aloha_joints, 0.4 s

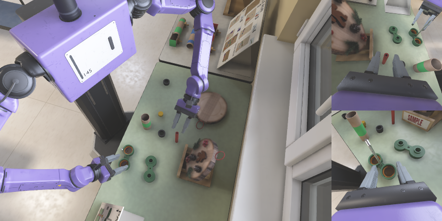R joints 43 75 82 114 127 22 -105, 320 -172 58, 13 76 -64, 99 -16 0, 53. L joints 54 63 88 113 95 26 -60, 418 103 118, 18 -74 -64, -97 -24 0, 37. Torso joints 805. Base. Camera 681 -236 1041, -35 34 -87, 73 68 -2
[0.935, 1.106, 1.528, 1.966, 1.664, 0.455, -1.043, 0.39, 0.752, 1.307, 1.433, 1.994, 2.213, 0.383, -1.828, 0.56, 0.805, 0.000, 0.000, 0.000]

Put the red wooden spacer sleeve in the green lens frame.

[0.905, 1.011, 1.507, 1.877, 1.649, 0.405, -1.028, 0.39, 0.780, 1.540, 1.492, 2.115, 2.312, 0.619, -2.063, 0.66, 0.805, 0.000, 0.000, 0.000]
